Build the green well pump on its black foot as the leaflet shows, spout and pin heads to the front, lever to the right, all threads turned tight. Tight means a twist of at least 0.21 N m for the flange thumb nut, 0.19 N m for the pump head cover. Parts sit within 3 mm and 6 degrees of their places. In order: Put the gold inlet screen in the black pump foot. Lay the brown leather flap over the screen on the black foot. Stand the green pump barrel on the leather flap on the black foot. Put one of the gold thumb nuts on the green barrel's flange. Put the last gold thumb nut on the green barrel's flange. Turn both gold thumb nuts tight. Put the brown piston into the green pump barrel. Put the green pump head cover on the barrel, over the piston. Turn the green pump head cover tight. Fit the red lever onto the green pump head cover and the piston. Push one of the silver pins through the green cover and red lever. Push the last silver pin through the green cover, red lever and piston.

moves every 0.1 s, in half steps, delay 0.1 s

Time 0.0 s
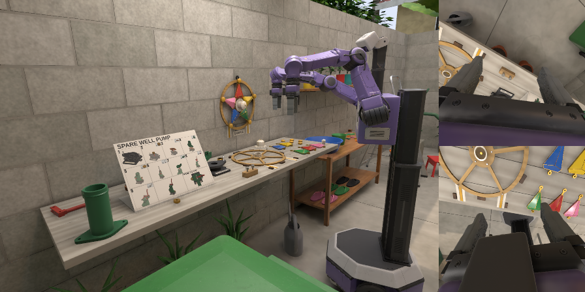C513 R593541667500600500544500590094e675505667 L586536553500600500456500410094e667476575

hold
R500496500 L500496500
R500486500e500486500 L500484500e500486500
R500470500e500468500 L500468500e500468500
R500450500e500452500 L500450500e500452500
R502434500e496448498 L502436500e502442498
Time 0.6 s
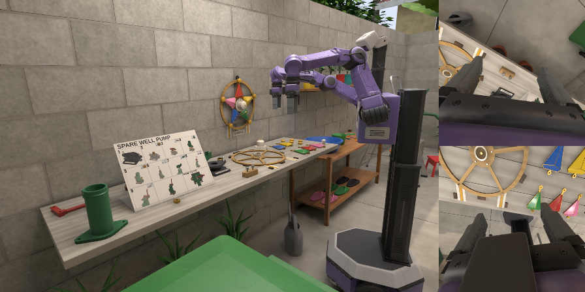C513 R593538667500600500544500590094e675501667 L586533553500600500456500410094e667472575

R502430500e494450496 L502430500e502440496
R500434500e496450496 L500434500e502442498
R500440500e498448498 L500440500e500444498
R500444500e498446500 L500444500e500444500
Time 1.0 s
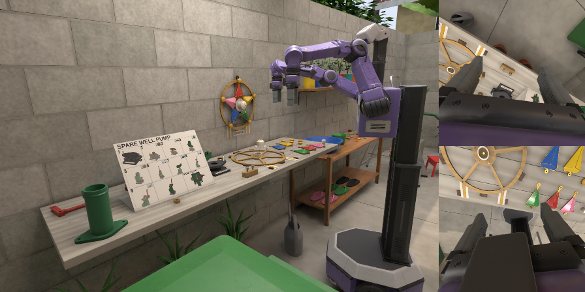C513 R593528667500600500544500590094e674495667 L586524553500600500456500410094e667465575

R500446500e500444500 L500446500e500444500
R500444500e500444500 L500444500e500444500
R500444500e500444500 L502446500e500444500
R500444500e500442500 L500446500e500444502
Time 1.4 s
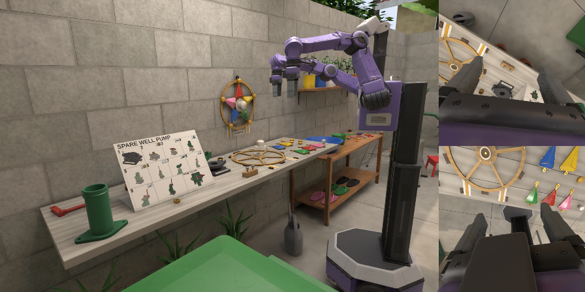C513 R593518667500600500544500590094e674484666 L586514553500600500456500410094e667454575

R500446500e502440502 L500446500e500444502
R500454500e504436504 L500452500e498444504
R500466500e506446504 L500466500e498456504
hold
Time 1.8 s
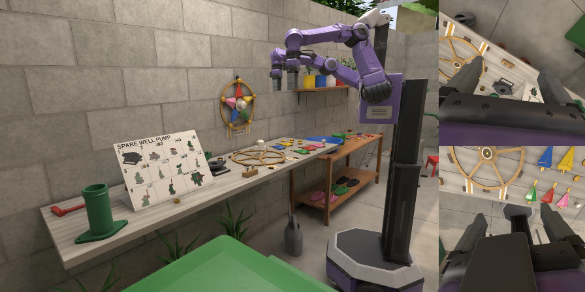C513 R593510667500600500544500590094e675475667 L586506553500600500456500410094e667445575

hold
hold
hold
B500500502
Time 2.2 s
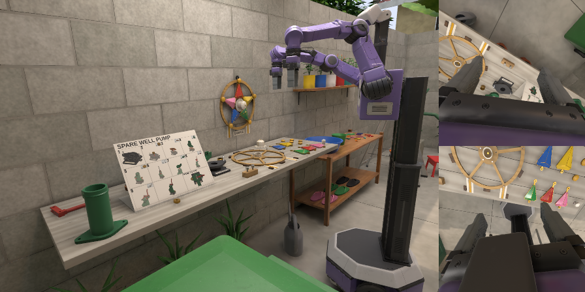C513 R593509666500600500544500590094e675473667 L586505553500600500456500410094e667444575

B500500507
B501500515
B502500525
L500500496 B502500534
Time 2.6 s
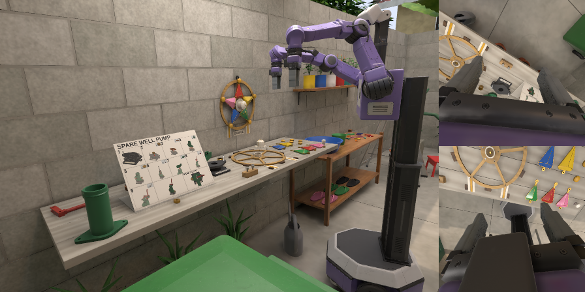C513 R591509662500600500540500591094e672473665 L588504548500600500460500408094e667444573

R498500496 B502500543
R498500496 B503500551
B503500558
B503500564
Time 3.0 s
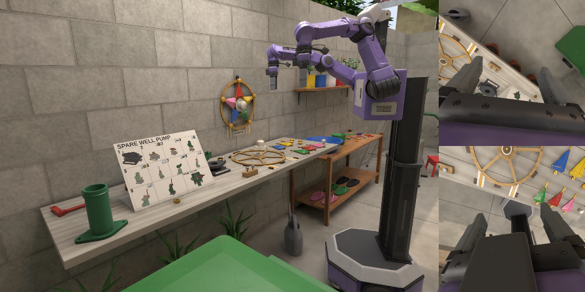C513 R582509643500600500527500596094e662473657 L595504529500600500473500404094e670444566

R500500498 L502500498 B504500569
B505500575
B505500580
L501500498 B504500584
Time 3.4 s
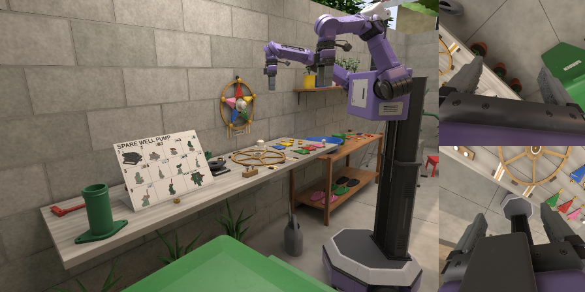C513 R574509612500600500507500600094e649473643 L610505504500600500494500400094e677444555

R502498496 B504500586
B505500587
L503498499 B505500588
B505500588
